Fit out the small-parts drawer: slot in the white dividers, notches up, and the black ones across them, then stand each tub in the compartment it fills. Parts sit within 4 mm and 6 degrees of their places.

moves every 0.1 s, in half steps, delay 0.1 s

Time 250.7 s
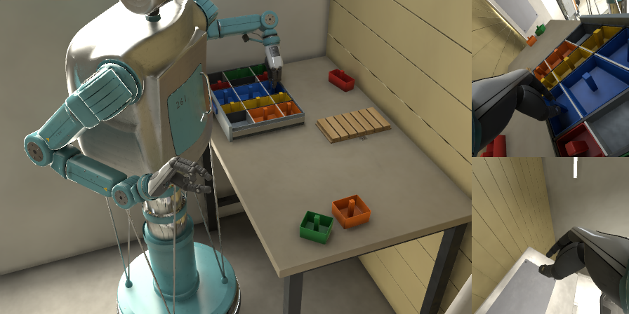C539 R475704482592511462510401495011t515528625i515565626m506543574e368714535 L525761684498600500468499595005t515468625i516441626m506455563e456707684

Lt500504500i499494500m500500502
L500492500t500502500m500501504
L502480500m500501508
L511462504500492500500i500500499m500501504
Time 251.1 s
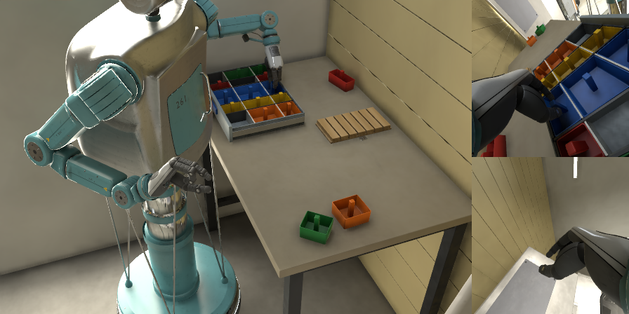C539 R475704482592511462510401495011t515528625i515565626m506543574e368714535 L525760684498600500468499595012t515472624i515434626m506455565e456707685

L524446507500482500500m500500502
L546450512500466500500m500500502
L564466519500450500500
L575482523500442500500m500500502
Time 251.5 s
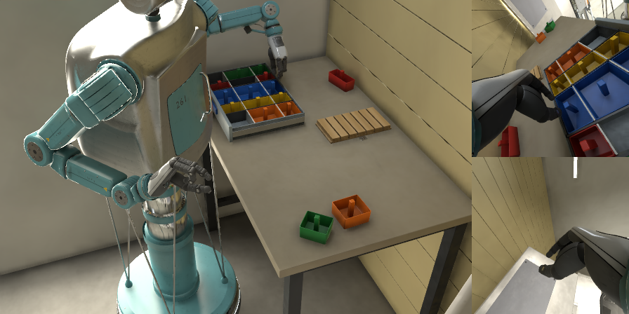C539 R475704482592511462510401495011t515528625i515565626m506543574e368714535 L531751685498600500455499590011t515472624i515434625m507456570e458705686

L577494522500440498500m500500502
L576498520500440498500m500500502
L577500522502442498500m500500502
L577500522502442500500
